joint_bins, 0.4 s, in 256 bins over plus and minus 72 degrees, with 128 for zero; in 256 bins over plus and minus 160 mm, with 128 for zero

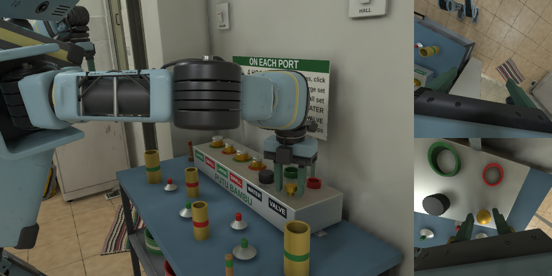R joints 120 69 -108 87 -88 77 5, 502 -487 104, 0 0 -100, 24 -97 0, 42. L joints 141 66 -85 124 -64 108 -117, 362 300 347, 0 1 -100, 0 100 1, 110. Torso joints 422. Base. Camera -90 -898 463, 61 73 -30, 75 -66 -7

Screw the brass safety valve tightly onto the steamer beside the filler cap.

126 127 130 127 128 128 43 98 127 128 128 128 127 127 128 255 130 128 128 128
